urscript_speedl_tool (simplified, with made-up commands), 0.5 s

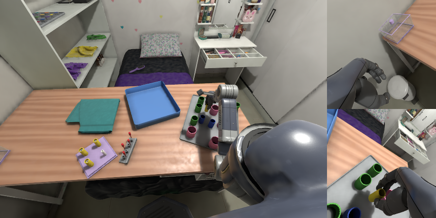R 268 562 518, 0 100 0, 16 0 99, 15, tips 15 32 124, 23 64 126, 6 62 124, -10 41 58, -22 41 53. L -580 498 -19, 0 100 0, 98 0 -19, 29, tips 14 -25 124, 24 -69 125, 6 -69 125, -10 -40 66, -21 -39 60. Base. Head -26 49. Camera 665, 0 75 66, 100 0 0

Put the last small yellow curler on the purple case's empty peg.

right: speedl(in_tool([0.155, -0.103, -0.062, 0.00, -0.01, -0.32]), a=5)
right: rq_move(255)
right: set_thumb([-0.001, 0.005, -0.002])
right: set_index([0.000, 0.000, 0.000])
right: set_middle([0.000, -0.002, -0.001])
right: set_ring([0.000, 0.002, -0.003])
right: set_little([-0.001, 0.002, -0.001])
left: speedl(in_tool([0.000, 0.000, 0.000, 0.00, 0.00, 0.00]), a=5)
left: rq_move(178)
left: set_thumb([0.000, 0.000, 0.000])
left: set_index([0.000, 0.000, 0.000])
left: set_middle([0.000, 0.000, 0.000])
left: set_ring([0.000, 0.000, 0.000])
left: set_little([0.000, 0.000, 0.000])
set_base([0.000, 0.000, 0.000])
set_head([0.00, 0.00])
